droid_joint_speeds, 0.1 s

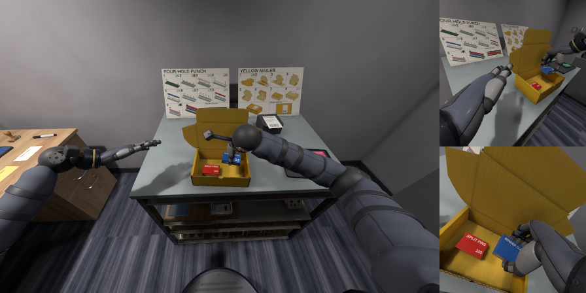R joints 61 28 -64 114 34 -98 77, 530 -60 967, 1 11 -99, 99 -13 0, 43, tips 15 16 124, 21 74 125, 4 74 125, -13 74 122, -27 70 109. L joints 10 58 -3 109 106 -62 4, 467 244 997, -17 -70 -70, -92 37 -15, 29, tips 56 -104 74, 27 -143 97, 4 -154 102, -17 -145 97, -40 -123 85. Torso joints 695. Base. Head -2 44. Camera 132 -3 1410, 72 -2 -69, -3 -100 0

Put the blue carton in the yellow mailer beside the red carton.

[0.04, -0.05, -0.11, -0.05, -0.05, -0.05, -0.10, 0.71, 0.000, 0.000, 0.000, 0.000, 0.000, 0.000, 0.000, 0.000, 0.000, 0.000, 0.000, 0.000, 0.000, 0.000, 0.000, 0.00, 0.00, 0.00, 0.00, 0.00, 0.00, 0.01, 0.70, 0.000, 0.000, 0.000, 0.000, 0.000, 0.000, 0.000, 0.000, 0.000, 0.000, 0.000, 0.000, 0.000, 0.000, 0.000, 0.000, 0.000, 0.000, 0.00, 0.00, 0.00]
